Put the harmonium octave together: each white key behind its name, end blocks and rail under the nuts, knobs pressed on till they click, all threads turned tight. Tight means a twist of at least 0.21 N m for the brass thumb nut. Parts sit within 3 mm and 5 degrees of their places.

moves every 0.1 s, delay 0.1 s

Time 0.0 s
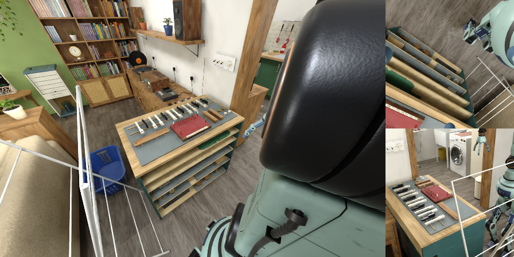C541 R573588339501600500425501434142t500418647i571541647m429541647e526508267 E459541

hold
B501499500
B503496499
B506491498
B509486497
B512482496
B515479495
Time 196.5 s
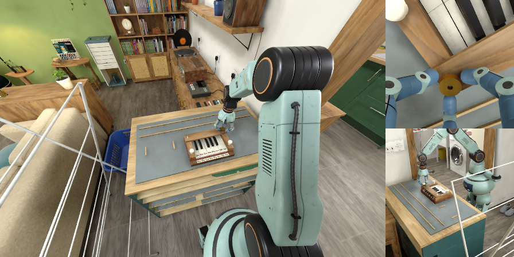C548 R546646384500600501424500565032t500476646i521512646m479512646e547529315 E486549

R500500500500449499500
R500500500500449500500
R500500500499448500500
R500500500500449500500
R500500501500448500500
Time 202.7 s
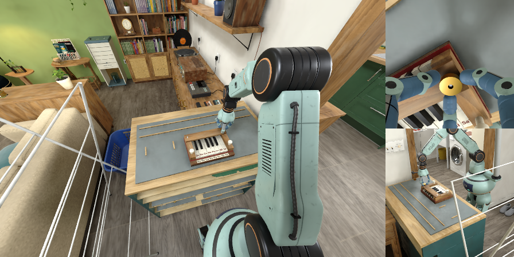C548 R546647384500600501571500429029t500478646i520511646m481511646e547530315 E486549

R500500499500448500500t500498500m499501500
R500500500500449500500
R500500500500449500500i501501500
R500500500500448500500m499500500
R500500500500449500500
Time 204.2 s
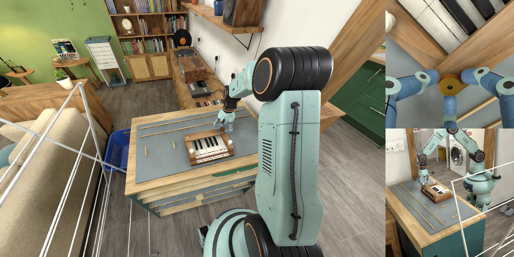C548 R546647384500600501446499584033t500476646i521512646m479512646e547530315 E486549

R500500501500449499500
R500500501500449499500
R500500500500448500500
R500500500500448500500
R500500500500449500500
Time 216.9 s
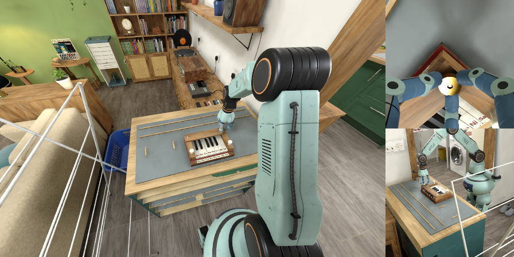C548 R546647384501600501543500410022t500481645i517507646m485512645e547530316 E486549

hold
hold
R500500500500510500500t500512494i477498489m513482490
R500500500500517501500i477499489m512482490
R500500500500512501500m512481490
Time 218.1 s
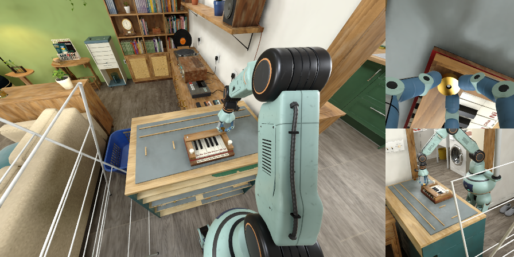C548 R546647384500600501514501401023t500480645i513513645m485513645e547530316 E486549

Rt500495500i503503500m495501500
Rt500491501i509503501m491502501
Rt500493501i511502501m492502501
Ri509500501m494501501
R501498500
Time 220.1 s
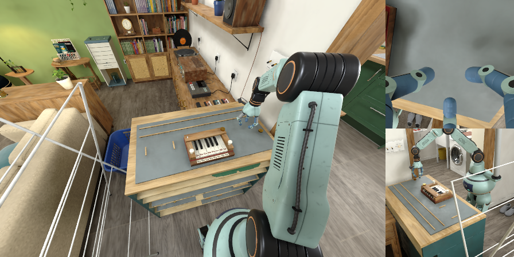C548 R582641389500600500599500517044t500470646i526515646m474515647e563533317 E486549

R518500502500459500500
R518500502500459500500
R519500503501459500500
R519500503501458500500
R519500503500458500500
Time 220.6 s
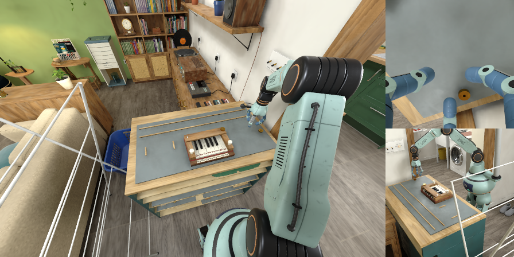C548 R592641391500600500558500581044t500470646i526515646m474515647e568535318 E486549

R519500503500459500500
R520500503500459500500
R521500502500459500500
R521501503501459500500
R523503503501459500500
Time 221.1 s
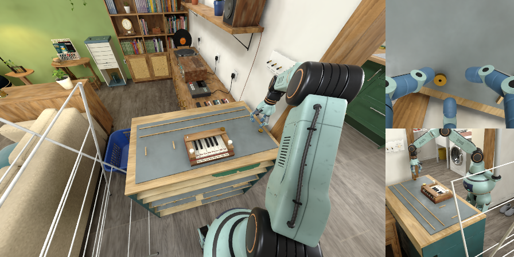C548 R603641392500600500484500599044t500470646i526515646m474515647e573539320 E486549

R524507503501459499500
R523516503501461499500
R519524503500466500500
R512530502500479500500
R505530501
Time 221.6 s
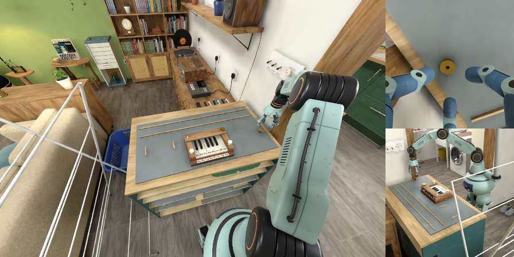C548 R615649394500600500424500565044t500470646i526515646m474515647e580546323 E486549

R500519499
hold
R500500500
hold
R500502500t500503500i498499500m502498500
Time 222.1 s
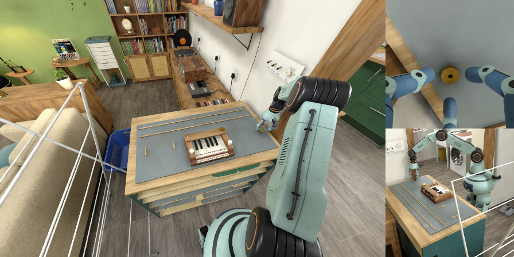C548 R616655394501600501423500563044t500470646i526515646m474515647e582550325 E486549

R500510501t500511496i487492495m514492494
R501517501t500502500i498499500m502499500
R501517501t500512496i485491494m516491493
R500512500t500496502i505503502m495503502
R500507500i505503502m494503502
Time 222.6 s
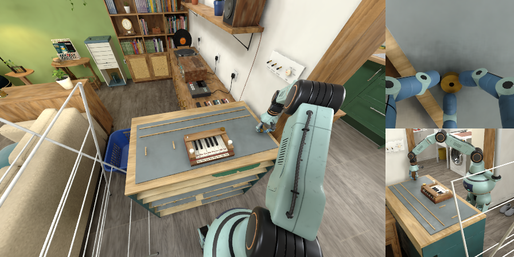C548 R616662394500600501423500563022t500480644i517509643m484509643e583553326 E486549

Ri508506504m491506504
Rt500497501i504503502
Ri501501501m499501501
Rt500505500i495497500m505498500
Rt500505500m505497500
Rt500505500i495497500m505497500
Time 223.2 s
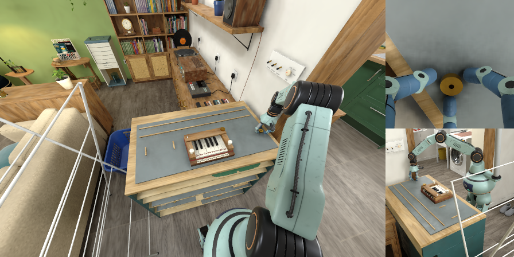C548 R616663394501600501423500563037t500474647i523513647m477513647e583554327 E486549

Rt500505500i495497500m505497500
Rt500505500i495497500m505497500
Rt500505500i499499499m503498499
Rt500502498i495497497m505497497
Rt500506497i490494495m510494495
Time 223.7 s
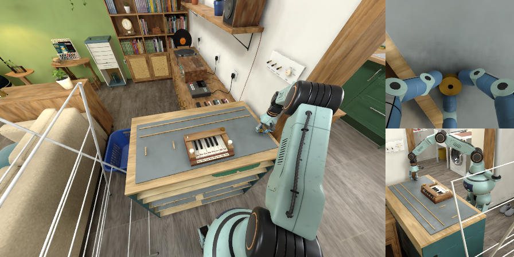C548 R616663394501600501423500563025t500481647i518511648m482510648e583554327 E486549

Rt500510495i485491492m515492492
hold
Ri486492493
Rt500510495
hold
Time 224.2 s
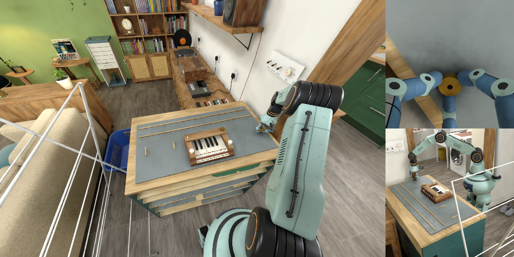C548 R616663394501600501423500563022t500481646i517509646m483509646e583554327 E486549

hold
R500486500
R499470500
R498458500
R495454499500499500500
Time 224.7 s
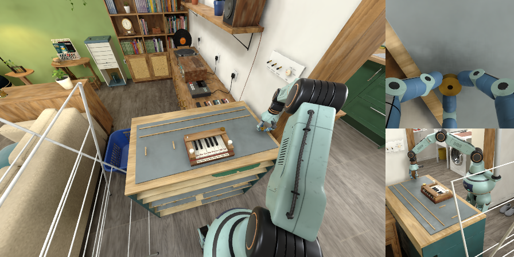C548 R616657394501600501423500563022t500482646i517510646m483509646e582551325 E486549

R482457496500494500500
R467468493499487500500
R456482491499480500500
R451494490499474500500
R450500490499469501500
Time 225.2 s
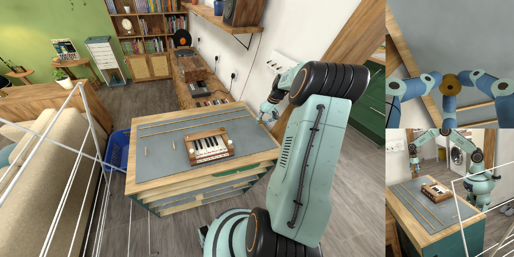C548 R603638392501600501412500548022t500482646i517510646m483509646e573537318 E486549

R450501490499466501500
R450500490500464500500
R449499490500462500500
R451500490500461501500
R452500490499461501500
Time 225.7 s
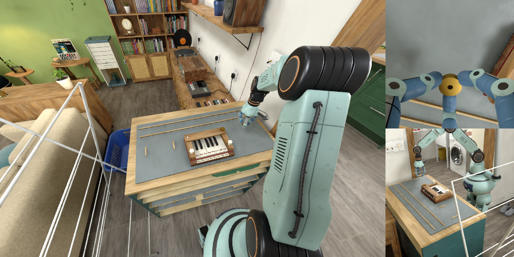C548 R575638386501600501401501485022t500482646i517510646m483509646e560528313 E486549

R453500490499461500500
R453500491500461500500
R451500490500460501500
R450499490500461501500
R450500490500463500500
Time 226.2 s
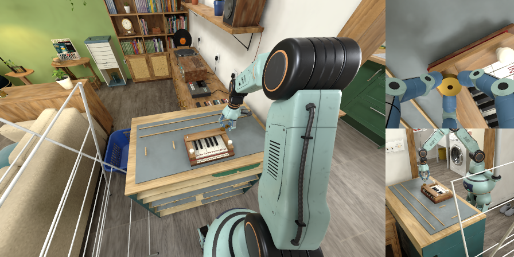C548 R548638380501600500439501421022t500482646i517510646m483509646e548524309 E486549

R450500490500465500500
R449500490500468500500
R450500490500472501500
R450500490500479501500
R449500490500486501500
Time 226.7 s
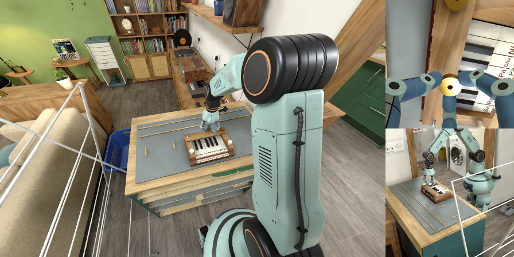C548 R523638375501600501493501400022t500482646i517510646m483509646e537523306 E486549

R449500490500492500500
R451500490
R460504492
R471507495i487491493m514494493
R485505497
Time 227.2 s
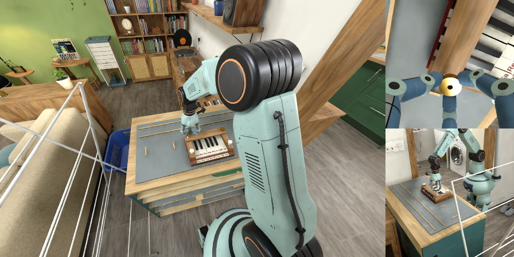C548 R496638370501600501512501401022t500482646i517510646m483509646e525525305 E486549

hold
hold
hold
R502505503
R504509504
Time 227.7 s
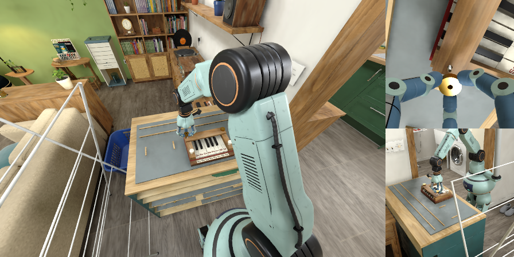C548 R490640368501600501512501401022t500482646i517509646m484510646e523526305 E486549

R503509503
R501507501
R500506500
R500507500i486493493m513493493
R500507500
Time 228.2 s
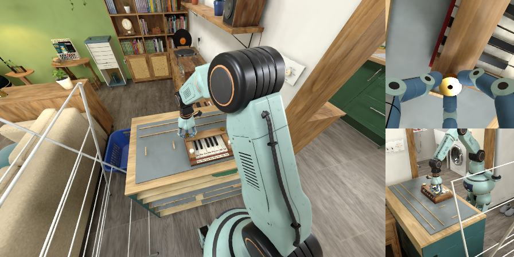C548 R491644370501600501512501401022t500482646i517509646m484510646e523528308 E486549

R500506500
hold
hold
R500501500500511500500t500511495i486491492m515492492
R500501500500524500500t500512495i485490492m516491492
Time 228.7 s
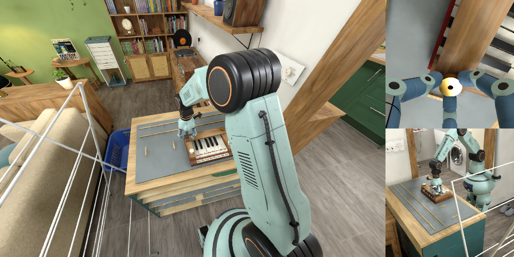C548 R491646370501600501512501401022t500482646i517510646m483510646e522529309 E486549

R500501500500537500500i484491492
R500501500500546500500
R501501500500550500500
R501501500500551500500
R500501500500552500500
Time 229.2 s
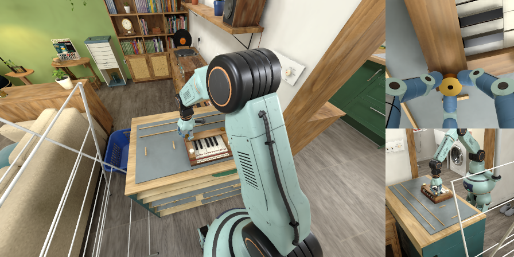C548 R491646370501600501444501417022t500482646i517509646m484510646e523529309 E486549

R500501499500551500500
R500501499501551500500
R500501499501551500500
R500500499500551500500
R500501499500551501500
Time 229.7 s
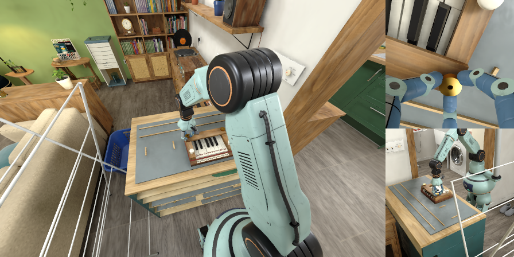C548 R491646369501600501401501490022t500482646i517509646m484510646e523529308 E486549

R500501499500551501500
R500500499500551500500
R499501500500551500500
R499501500500551500500
R499500500500551500500
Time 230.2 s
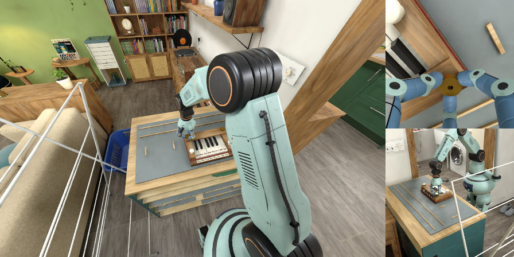C548 R491646369501600501443500582022t500482646i517510646m483510646e523529308 E486549

R499501500500551500500
R499501500501551500500
R499500500501552500500
R499500500500551500500
R499501500500551501500
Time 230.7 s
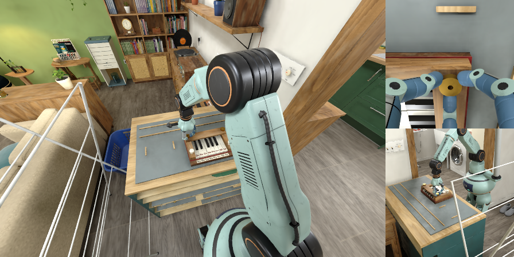C548 R491646369501600501535499594022t500482646i517510646m483510646e522529309 E486549

R499501500501552500500
R499500500500551500500
R499500501500551500500
R500500501501551500500
R500500501501551500500
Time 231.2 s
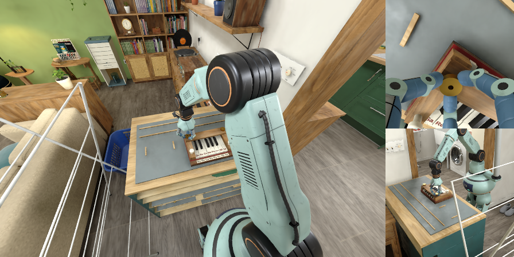C548 R491646369500600501594499533022t500482646i517510646m483510646e522529309 E486549

R500500501500551500500
R500500501500551500500
R500500500501547500500
R500500500501529500500
R500500500500510500500
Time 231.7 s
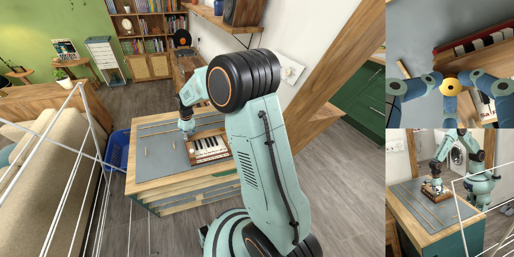C548 R491646369501600501576500435022t500482646i517510646m483510646e522529309 E486549

Rt500512494i483492491m515489491
hold
Rt500509496i487493494m512492494
R500501500500499500500t500503498i496497498m505498498
R500501500500496500500t500499500i501500500m500501500
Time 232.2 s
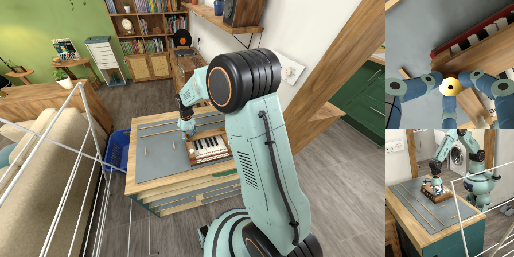C548 R491646370501600501570500428022t500482646i516510646m483509646e522529309 E486549

R500500500500485500500t500497500i503501500m498502500
R499500500500472500500t500496500i504501500m497503500
R499500500500460500500
R500500500499452500500
R500500499499449500500t500499500
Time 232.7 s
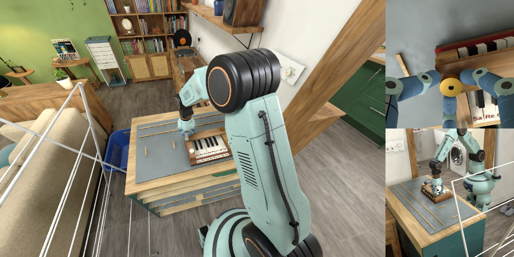C548 R491646370501600501592500461030t500478646i520512647m480512647e522529309 E486549

R500500499500449500500
R500500500500449500500t500499501
R500500500500448500500
R501500499499449500500
R501500499499448500500t500499500
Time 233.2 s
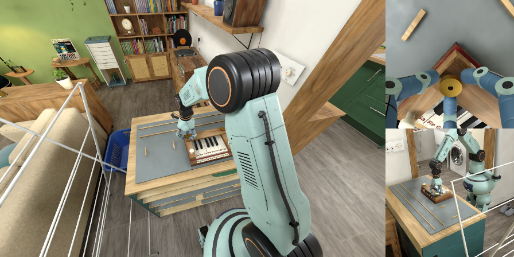C548 R491647369501600501584499554033t500476647i521512647m479513647e522529309 E486549

R500500500500448500500
R500500500500449500500
R500500500500449500500
R501500500499449500500
R501500500499448500500
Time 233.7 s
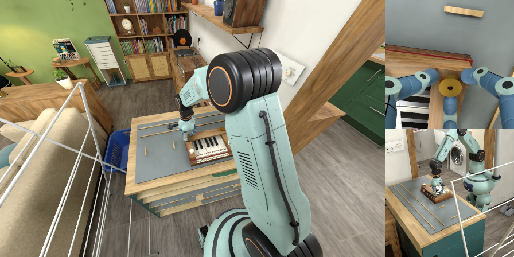C548 R491646369500600501503499600033t500475647i521512647m479513647e523529308 E486549

R500500500500449500500
R500500500500448500500
R501500500500448500500
R501500501500449500500
R500500501500449500500
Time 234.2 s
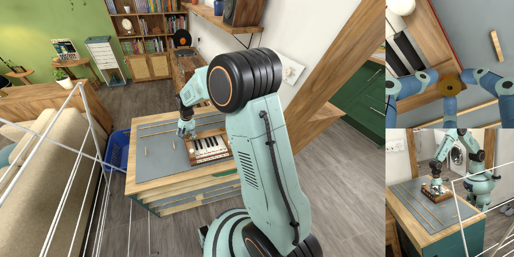C548 R491646369500600501418500558033t500475647i521512647m479513647e523529308 E486549

R500500500500448499500
R500500500500448499500
R500500500499448500500
R500500501499448500500
R500500501500449500500
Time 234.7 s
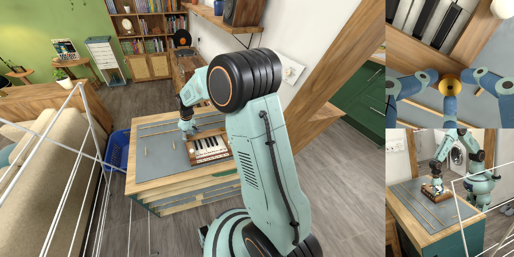C548 R491646369500600501407501464033t500475647i521512647m479513647e523529309 E486549

R499500500500449500500
R499500500500449500500
R500500500500448500500
R500500500500449500500
R499500500500452500500
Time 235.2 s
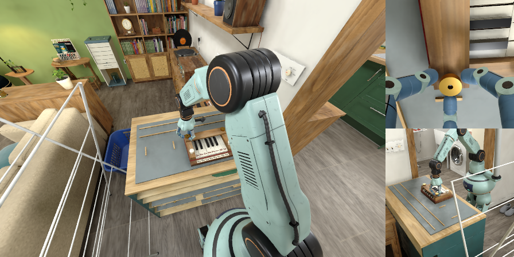C548 R491646370501600501477501403033t500475647i521512647m479513647e523529309 E486549

R499500500500470500500
hold
R500500500500499500500
hold
Rt500505500i495498500m504497500
hold
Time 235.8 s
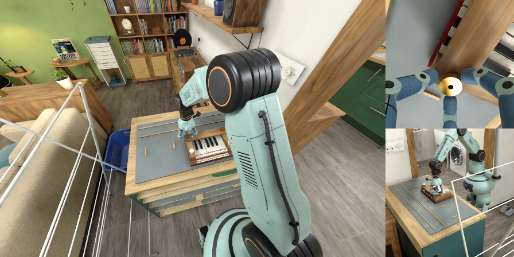C548 R491646370501600501523501403033t500475647i521512647m479513647e522529309 E486549

Rt500505500i495498500m504497500
R500500500500501500500t500505500i499500500m505497500
Rt500503500m501500500
R500500500500502500500t500505498i492495497m507496497
R500500500500506500500t500508495i486492493m511493493
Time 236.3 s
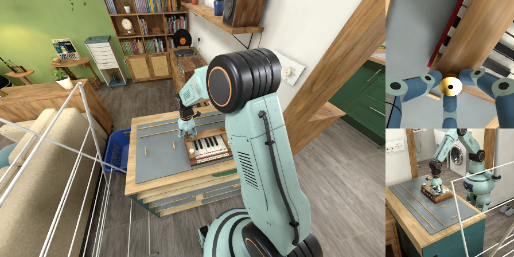C548 R491646370501600501522501402025t500481647i519511647m483510648e522529309 E486549

R501500500500516500500t500509495i486492493m512492493
R501500500500528500500
R500500500500540500500
R500499500500548500500i487494494
R501499500500551500500t500509496i486493494m512493494
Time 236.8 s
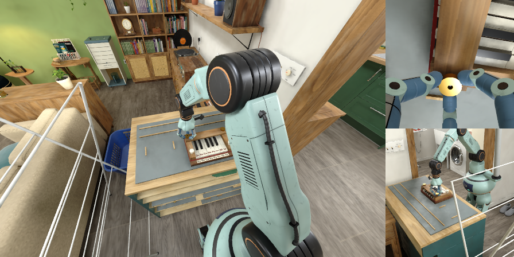C548 R491647370501600501490501401023t500481646i517510647m483510646e523529309 E486549

R501500500501551500500t500511495i485492492m514492493
R500500500501552500500t500512495i483491492m516491492
R500499499500552500500t500512494i483491491m516491491
R500499499500551500500
R500500499500551500500
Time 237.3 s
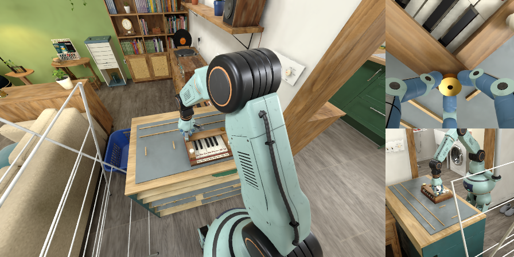C548 R491647369501600501408501460022t500482646i517509647m484509646e523529309 E486549

R500500499500551500500
R500499499500551500500
R500499499500551500500
R500500499501552500500
R500499499501552500500
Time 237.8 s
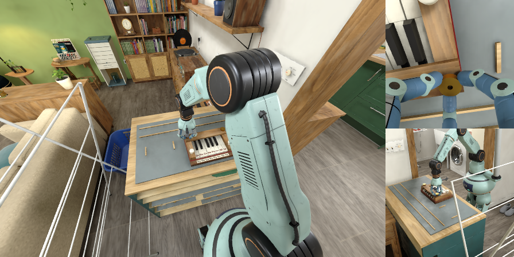C548 R491647369501600501415500553022t500482646i517510647m483509646e523529309 E486549

R499499499500551500500
R499500500500551500500
R499499500500552500500
R499499500501551500500
R499500500501551500500
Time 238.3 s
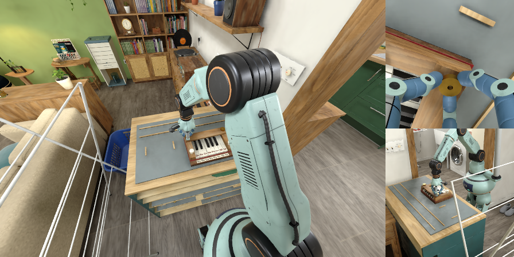C548 R491647369501600501487499599022t500482646i516510647m483509646e522529309 E486549

R499499500500551501500
R499499500500551501500
R499499500500551500500
R499499500500551500500
R499500500501552500500
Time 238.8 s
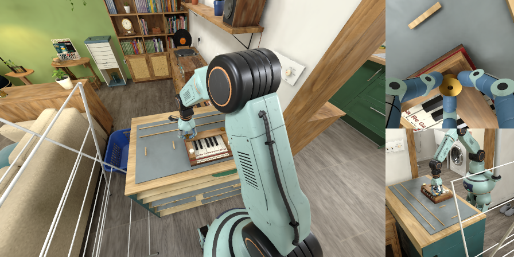C548 R491647369500600501580499560022t500482646i516510647m483510646e522529309 E486549

R500499501501551500500
R500499501500551500500
R499500501500551500500
R500499500500551500500
R500499500500548500500
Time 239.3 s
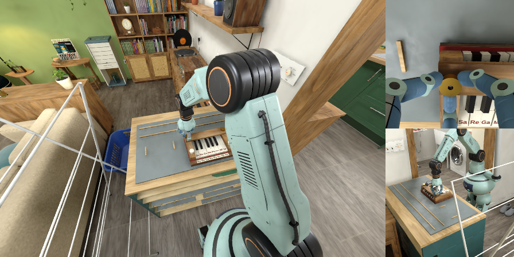C548 R491647369500600501594500467022t500482646i516510647m483510646e522529309 E486549

R500500500500530500500
hold
R500499500t500507497i488493494m512494494
hold
hold
Rt500508497
